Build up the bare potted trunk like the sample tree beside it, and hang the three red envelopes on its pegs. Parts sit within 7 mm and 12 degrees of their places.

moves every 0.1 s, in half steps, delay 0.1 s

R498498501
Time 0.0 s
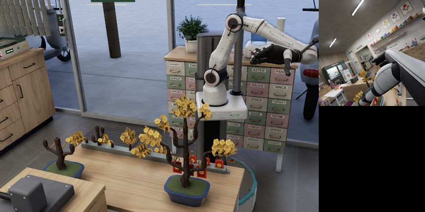C526 R621629606447522418419457541136t521485675i530648677m506649678r482650673l460647646e603600705

hold
Ri501500500m501500500r500485502l500497502
Ri503500500m502500500r501441491l502469509
Rm503500500r502416458l509424494
Ri503501500r503428424l511413455
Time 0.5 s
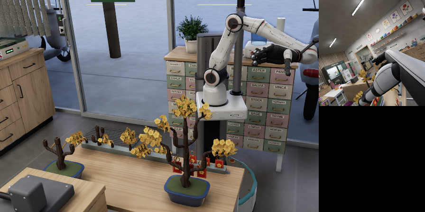C526 R621629606447522418419457540136t521485675i532648677m507649678r483609671l461627653e603600705

Rr501467433l506445432
Rr501494464l502484451
Rl501501481
Rr501500497l501502495
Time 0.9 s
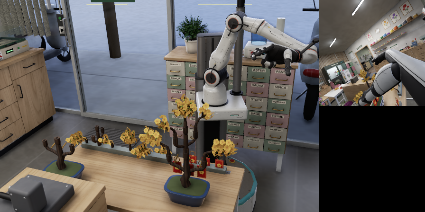C526 R621629606447522418419457541136t521484675i534648677m509649678r485557596l469554592e603600705

R497494502l500501495
R497482502l500501496e500482500
R497464502e502464499
R497450499l501500499e500456500
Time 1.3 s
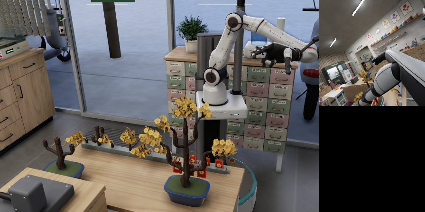C526 R621627606447522418419457540136t521484675i534648677m509649678r486557594l469556586e603598705

R498448501e498458501
R498454501e500460500
R497458502e500460500
R497462502e502462499
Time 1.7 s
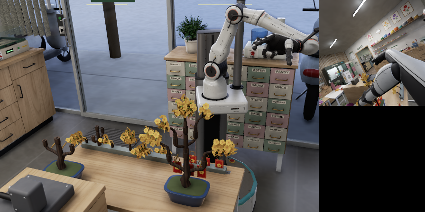C526 R621617606447522418419457540136t521484675i534648677m509649678r486557593l470556585e602589706

R497466502e503462498
R498482501e505470497
R497494499
hold
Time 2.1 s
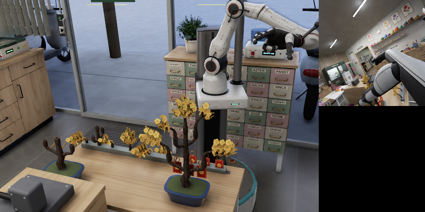C526 R621610606447522418419457540136t521484675i534648677m509649678r486557593l470556585e603581705

hold
hold
hold
B502495500
B508484500
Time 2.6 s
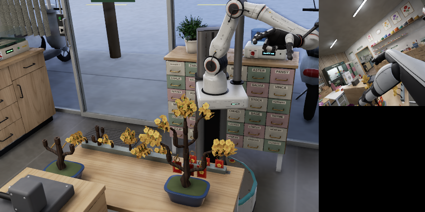C526 R621610606447522418419457540136t521484675i534648677m509649678r486557593l470556585e603581705

B516470500
B522459500
B523456501
B521459501
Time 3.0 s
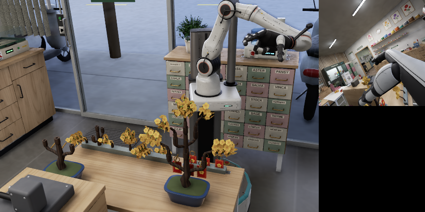C526 R606610599447522418419457541136t521484675i534648677m509649678r486557593l470556585e591581700

B516468500
B509482500
hold
hold
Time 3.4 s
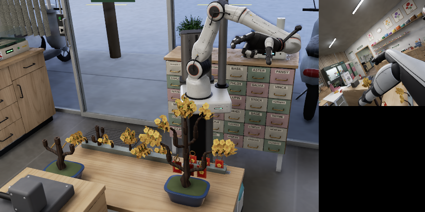C526 R594610594448522418419457540136t521484675i534648677m509649678r486557593l470556585e576581694

hold
hold
hold
R478502499502500496500t500505502i500494501m500494500
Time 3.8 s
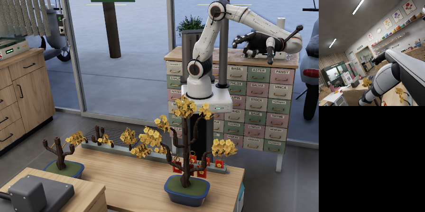C526 R596610594447522418419457540136t521484675i534648677m509649678r486557593l470556585e577581694

R458508498506500494500t500511502i500489501m500489500
R429514493506500491500t500511501i500489500m500488500
R410518488509500487500t500512500m500488500
R399524486510500486500t500510500i500494499m500488500
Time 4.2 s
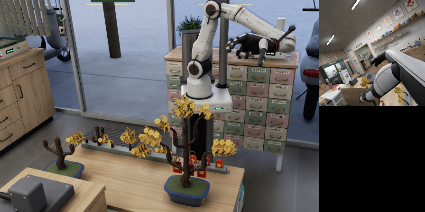C526 R587612593448526418417459539122t522494677i534636679m509639678r486557593l470556585e572579696

R400526488509500487500t500511500i500489500m500488500
R398528489509502487500t500512500i500488500m500488500
R396528490510502489500t500510500i500489500m500488500
R394530489508502490500t500510500i500489500m500488500
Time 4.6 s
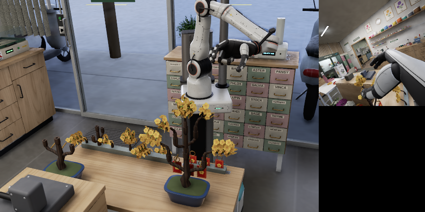C526 R563620590452537421414465536092t522509677i534623678m509622678r486557593l470556585e560576703

R395530491508502490500t500509500i500488500m500488500
R396530492508500490500t500509500i500488500m500488500
R397530494508500490500t500509500i500488500m500488500
R398530496508502490500t500509500i500488500m500488500
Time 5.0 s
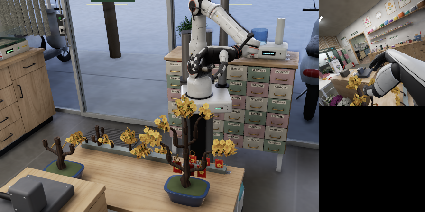C526 R540628587455545423411470534066t522520677i534609678m509607678r486557593l470556585e553575710

R396532497507502489500t500510500i500488500m500495500
R396532500505500490500t500510500i500494500m500495500
R395534502506500491500t500506500i500499500m500499500
R396534507508500490500t500508498i499495498m500492498r500500499l500500498
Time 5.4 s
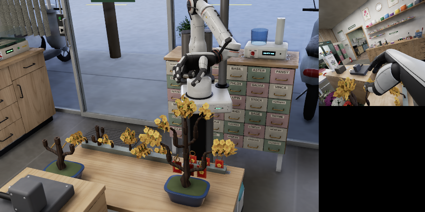C526 R518636586459552425409476533044t522532677i534597678m509598678r486557593l470556585e550575717

R398532507508498490500t500502500i500498500m500498500r500500501l500500499
R396534511507498489500t500503500i500498500m500499500r500500501
R398534515507498489500t501514497i500494499m500496498r500501498l501500498
R400532521506498491500t500501500i500501500m500501500r500501500l501500501
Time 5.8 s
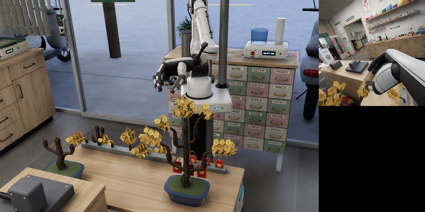C526 R496644588466559427406483529037t522537677i534594678m509595678r486557594l470556584e552576722

R399532524506498491500t499499501
R399534528505498490500t499493502i500504501
R400536532505496490500
R400536540505496490500
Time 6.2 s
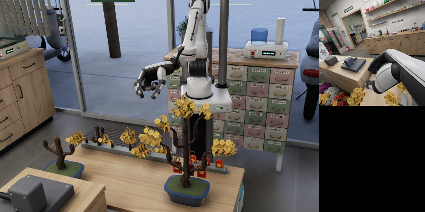C526 R475653593474564428404490525036t521538677i533595678m509595677r486558594l470556585e555576722

R402534543506496491500
R404536546506494491500r500499500
R408538549504494491500
R410536552504494491500
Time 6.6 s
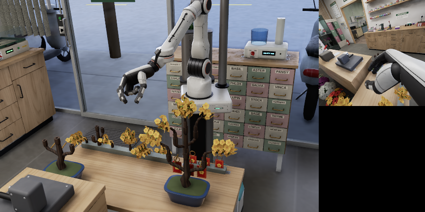C526 R455661602485569429402498519036t521538677i533595678m509595678r486557594l470556585e556575717

R412538556505494492500
R415538556501494494500
R415542561501492494500
R419542563501492494500
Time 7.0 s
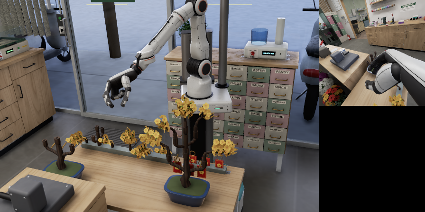C526 R439669612493570429401504513036t521537677i533595678m509595678r486557594l470556585e548575709

R421544566500492493500
R422546568498492494500
R426548566498492497500
R430550565497492499500
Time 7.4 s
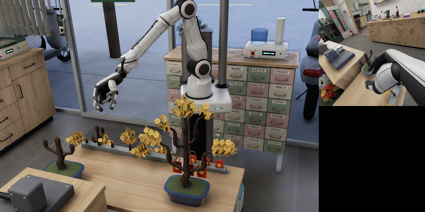C526 R423680626503570428401510506036t521537677i533595678m509595678r486557594l470556585e533578704

R432554569494492499500
R437554568494492499500
R438556570496492500500
R441558571494492502500
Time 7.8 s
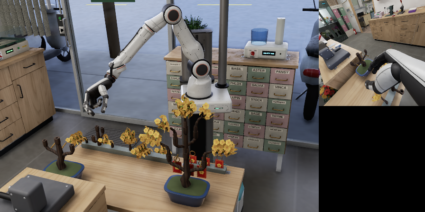C526 R406693642511567426401512496036t521537677i533595678m509595678r486557594l470556585e514584705

R444560569493492500500
R446562567494494502500
R447564569494494502500
R452564566492494503500
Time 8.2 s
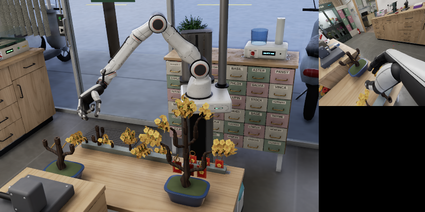C526 R394706657516563424401512489036t521537677i533595678m509595678r486557594l470556585e495596711

R452568563492494503500
R453572560490494504500
R455574559492494505500
R458578557492494505500
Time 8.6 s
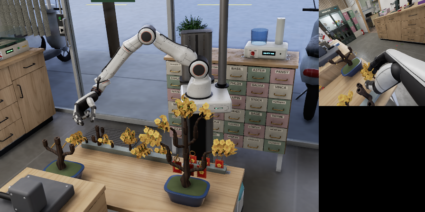C526 R383722671520558421402509481036t521537677i533595678m509595678r486557594l470556585e479614720

R462578548490492506500
R472578523490494506500
R486574497492496505500
R500552474
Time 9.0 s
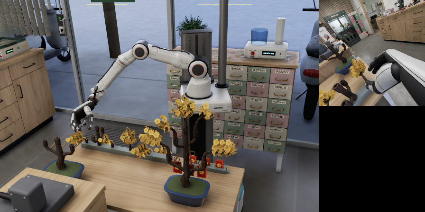C526 R375739679524553419404504474036t521537677i533595678m509595678r486557594l470556585e469637727

R507528467
R507508477
hold
hold
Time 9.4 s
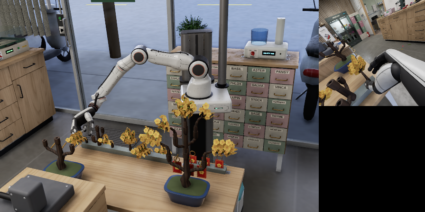C526 R376745674524552418404503474036t521537677i533595678m509595678r486557594l470556585e466644726

hold
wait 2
R503498498
hold
R503496498
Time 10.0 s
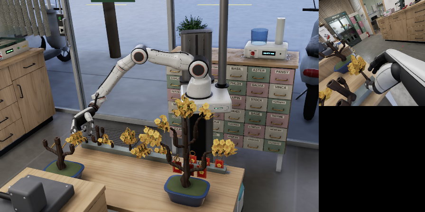C526 R376745674523553418403503474036t521537677i533595678m509595678r486557594l470556585e466644725

hold
hold
hold
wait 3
R507506493t500506500i500495500m500496500
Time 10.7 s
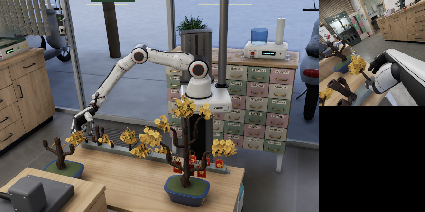C526 R376745674523553418403503474036t521537677i533595678m509595678r486557594l470556585e467643725

R512514485501502502500
R514518481i500495500m500496500
R514514484t500505500i500495500m500496500
R509508492t500505500i500495500m500496500
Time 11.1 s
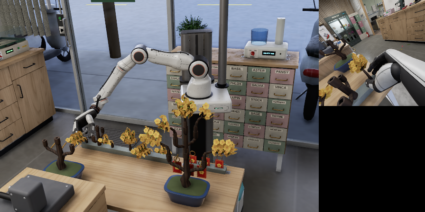C526 R378747671522553418403502475027t521543677i533590678m509591678r486557594l470556585e466643724

Ri500495500m500496500
Rt500505500i500495500m500496500
Rt500505500i500499500m500496500
Rt500505500m500496501
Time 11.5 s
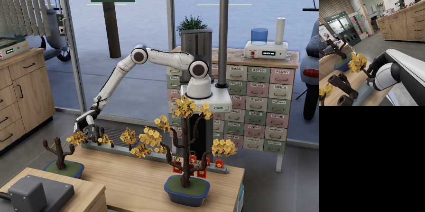C526 R379748671522553418403502475017t522548677i534585678m509587678r486557594l470556585e466643724

Rt500505499i500501499m500496500
Rt499500500m500495500
Rt500506498i499495499m500497498
Rt502521492i498487496m500490495r500501497l500500497
Rt504536485i497481494m499484492r500500496
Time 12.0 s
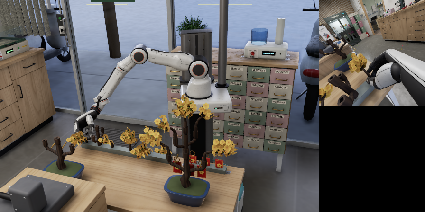C526 R379748671522553418403502475012t521552677i534586678m509582679r486557594l470556585e466643724

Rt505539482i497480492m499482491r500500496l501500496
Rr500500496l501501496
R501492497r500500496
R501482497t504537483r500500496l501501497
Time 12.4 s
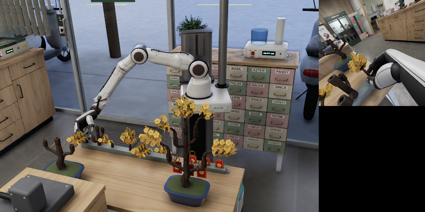C526 R379748671522553418403502475006t522555676i534584678m509581677r486557589l470556580e466643724

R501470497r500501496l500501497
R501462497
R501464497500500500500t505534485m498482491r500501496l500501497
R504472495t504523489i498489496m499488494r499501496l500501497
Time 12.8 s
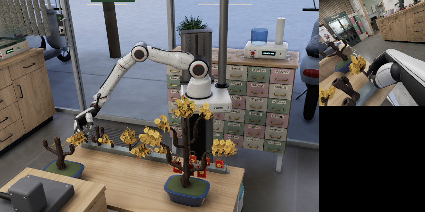C526 R379743671522553418403502476000t521566672i533576675m509576675r486557585l470558576e467639724

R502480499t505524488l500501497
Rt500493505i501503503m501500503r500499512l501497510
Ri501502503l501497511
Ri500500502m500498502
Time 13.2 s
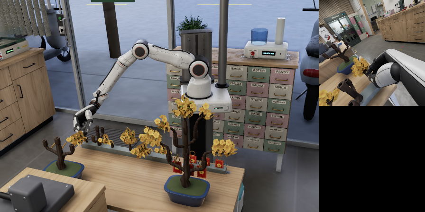C526 R379739670522553418403502476000t521566672i533576676m509576675r486558581l469559574e468636723

Rt500491501i500501500m500503500r500500502
R500500500t500488500i500507500m500510500
R500502500501500502500t500484500i500513500m500516500
R503502501t500483500i500515500m500516500r500501500
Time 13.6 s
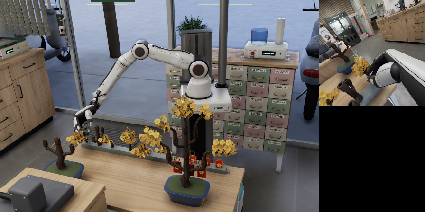C526 R379739670522553418403502475000t521557677i534578678m509577678r486557594l470556584e468636723

R503502501504500502500
R501502502504500502500
R502502499504500502500i500502500
R501506502505500504500
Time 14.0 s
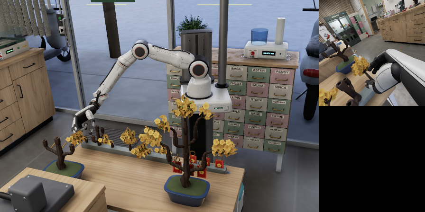C526 R379740671521555419403501475035t521538677i534594678m509595678r486557594l470556585e468636723

R501506502505500504500
R501506502505500504500
R501506502505500504500
R501506502503500505500
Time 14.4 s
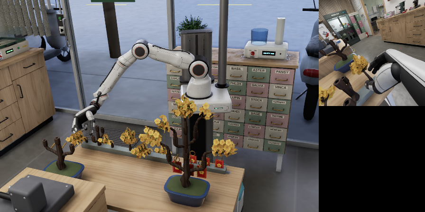C526 R379742672520558421403500475036t521537677i534595678m509595678r486557594l470556585e469635723

R501506502503498505500
R501504502504500502500
R501502502504500502500
hold
